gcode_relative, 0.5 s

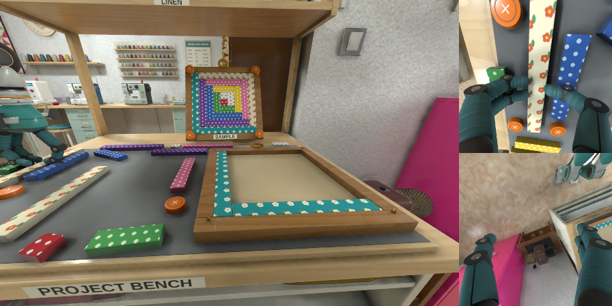R 294 -419 334, 0 0 -100, 0 100 0, 126, tips 0 -75 146, 12 74 147, -12 74 147. L 374 587 23, -1 3 -100, 36 -93 -3, 21, tips 0 22 128, 12 -16 130, -12 -17 130. Base. Head 18 22. Camera 188 28 195, 88 28 -37, 30 -95 0

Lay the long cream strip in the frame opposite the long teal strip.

T2 G91 G1 X10.1 Y-36.0 Z35.7 A0.0 B0.0 C0.0 S6.7
